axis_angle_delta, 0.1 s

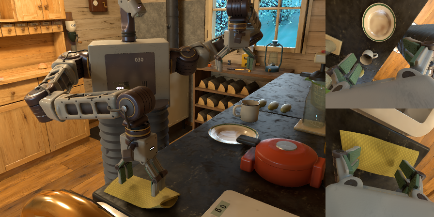R 657 14 936, 0 1 -100, -64 -77 -1, 98. L 288 398 1153, 0 0 -100, 0 -100 0, 112. Camera 1309 7 1383, -94 10 -34, 12 99 -3

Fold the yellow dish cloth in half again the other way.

right position: 0.1 0.2 -0.9; rotation: -0.07 0.00 -1.00 0.4
left position: 0.0 0.0 0.0; rotation: 0.69 -0.73 -0.01 0.1
